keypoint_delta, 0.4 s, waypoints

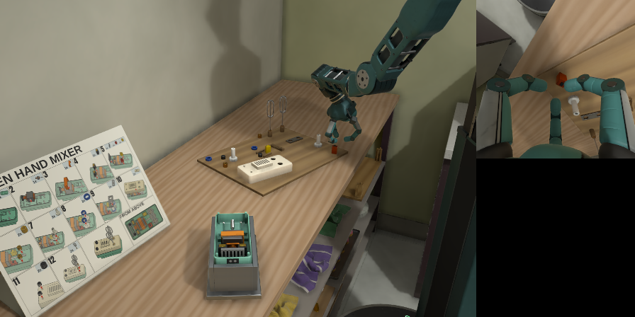R 348 641 1417, 2 100 6, -95 0 31, 31, tips 0 -24 137, 21 12 137, -21 12 137. Base. Camera 702, -1 45 89, 100 1 0

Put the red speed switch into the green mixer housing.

R500523500504499499495499502t500501500i500500500m500500500 B500500500
